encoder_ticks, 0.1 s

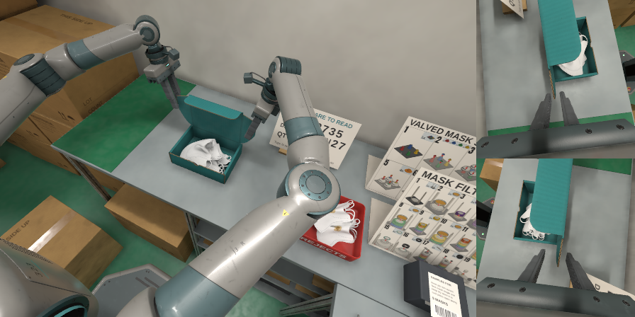R joints 96 26 -86 62 104 -91 -57, 755 -169 167, -2 24 -97, 100 8 0, 54. L joints 90 27 -73 72 94 -95 -40, 732 141 166, 2 -24 -97, -100 -7 0, 22. Torso joints 657. Base. Camera 213 -359 750, 55 23 -80, 47 -88 7
3144,2349,1072,2756,3226,1011,1396,54,3069,2357,1219,2868,3114,965,1593,22,657,0,0,2048

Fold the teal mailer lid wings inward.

3143,2347,1072,2752,3225,1010,1394,14,3069,2355,1219,2865,3114,965,1591,0,657,0,0,2048
